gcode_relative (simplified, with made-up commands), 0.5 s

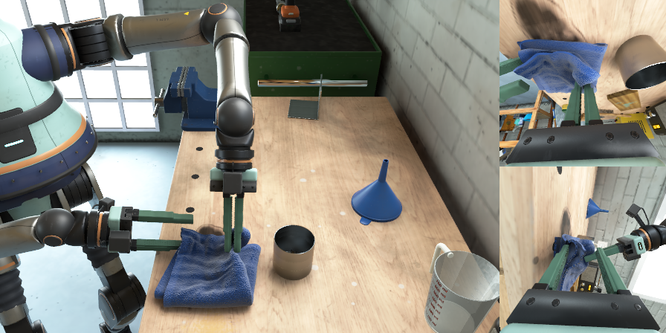R 484 191 53, 49 86 -18, 5 18 98, 54. L 575 238 64, 40 -33 -85, 63 77 0, 5. Camera 1048 -87 652, -64 49 -58, 60 80 0

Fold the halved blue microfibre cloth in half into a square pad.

T1 G91 G1 X-1.2 Y10.4 Z9.3 A-8.1 B7.0 C-0.1 S56.5
T2 G91 G1 X0.0 Y0.0 Z0.0 A0.0 B0.0 C0.0 S0.0
